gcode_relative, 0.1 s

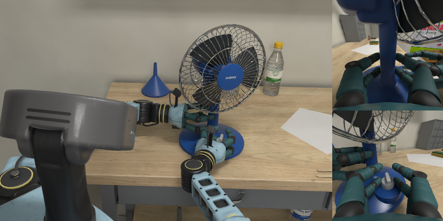R 670 227 68, 93 36 -4, 36 -93 0, 18, tips 19 -17 131, 19 17 131, -19 20 132, -19 -21 132. L 698 292 89, 60 -80 -1, -80 -60 0, 26, tips 18 21 129, 19 -21 130, -19 -21 130, -19 21 130. Camera -102 -337 681, 60 63 -49, 73 -69 2

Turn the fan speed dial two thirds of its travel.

T1 G91 G1 X0.0 Y0.1 Z0.0
T1 M100 (middle) 0.0 -1.9 -0.6
T1 M100 (ring) 0.0 1.2 -0.5
T2 G91 G1 X0.0 Y0.1 Z0.0 A0.0 B0.0 C0.0 S11.4
